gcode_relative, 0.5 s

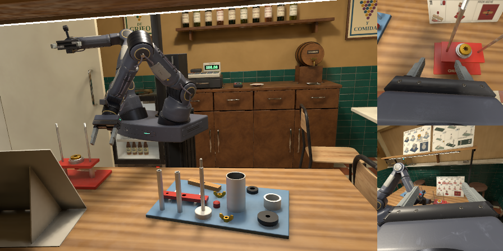R 271 -356 559, 70 71 -7, 71 -70 -3, 110. L 438 46 148, 64 26 -72, 37 -93 0, 76. Base. Camera 1171 990 491, -80 -55 -25, -55 83 -5

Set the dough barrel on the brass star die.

T1 G91 G1 X0.0 Y0.8 Z0.2
T2 G91 G1 X9.6 Y124.3 Z4.5 A-0.2 B-0.4 C10.6 S75.8
